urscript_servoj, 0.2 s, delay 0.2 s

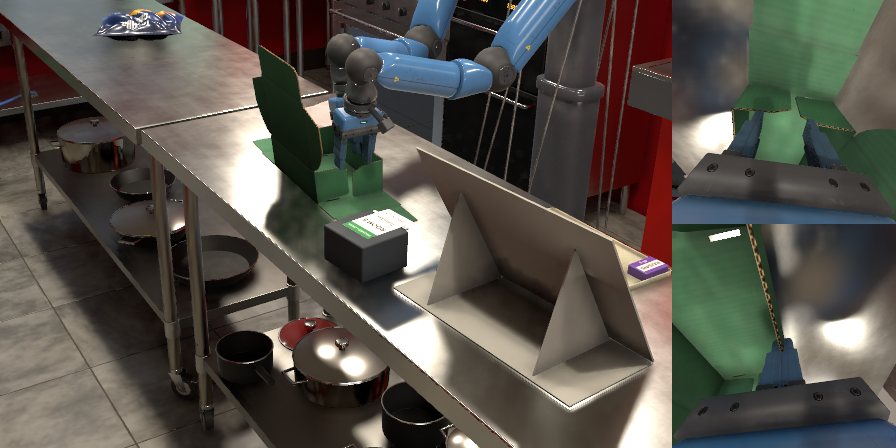R joints -20 25 81 14 -103 -62, 543 8 1035, -4 24 -97, -100 8 6, 3. L joints -6 34 71 13 -105 -84, 620 107 1058, -2 -21 -98, 100 -6 -1, 57. Torso joints 845. Base. Camera 1586 1641 1801, -46 -77 -44, -86 52 0
servoj([-0.3460, 0.4405, 1.4160, 0.2480, -1.8052, -1.0775]) # right
rq_move(247) # right
servoj([-0.1111, 0.5962, 1.2337, 0.2205, -1.8254, -1.4659]) # left
rq_move(101) # left
set_torso([0.845])
set_base([0.000, 0.000, 0.0000])

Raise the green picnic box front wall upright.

servoj([-0.3421, 0.4475, 1.4049, 0.2634, -1.8155, -1.0890]) # right
rq_move(255) # right
servoj([-0.1106, 0.6180, 1.2052, 0.2246, -1.8350, -1.4900]) # left
rq_move(93) # left
